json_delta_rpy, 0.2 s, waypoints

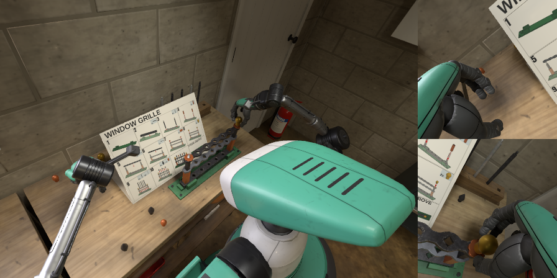R 436 -335 219, -1 2 -100, 98 -22 -1, 30, tips 15 24 125, 24 69 125, 6 69 125, -9 40 64, -21 38 58. L 522 234 214, 1 -2 -100, -100 1 -1, 39, tips 15 -20 124, 24 -74 126, 7 -74 125, -10 -40 66, -21 -39 59. Base. Camera 98 322 815, 41 -57 -71, -71 -69 15

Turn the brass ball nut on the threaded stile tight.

{"right": {"position": {"x": -0.1, "y": -1.1, "z": 0.6}, "rotation": {"roll": 0.0, "pitch": 0.0, "yaw": 27.0}, "thumb": {"thumb_x": 0.3, "thumb_y": -0.5, "thumb_z": -0.1}, "index": {"index_x": -0.1, "index_y": 0.5, "index_z": -0.1}, "middle": {"middle_x": 0.0, "middle_y": 0.1, "middle_z": 0.0}, "ring": {"ring_x": -1.0, "ring_y": 0.0, "ring_z": 2.0}, "little": {"little_x": 0.2, "little_y": 0.7, "little_z": 0.5}}, "left": {"position": {"x": 0.2, "y": 0.6, "z": -0.4}, "thumb": {"thumb_x": 0.1, "thumb_y": -0.1, "thumb_z": 0.0}, "index": {"index_x": 0.2, "index_y": -0.5, "index_z": 0.0}, "ring": {"ring_x": -0.3, "ring_y": -0.3, "ring_z": -0.7}, "little": {"little_x": 0.5, "little_y": 0.3, "little_z": -0.8}}, "base": {"forward": 0.1, "left": 0.1, "turn_left": 0.0}}
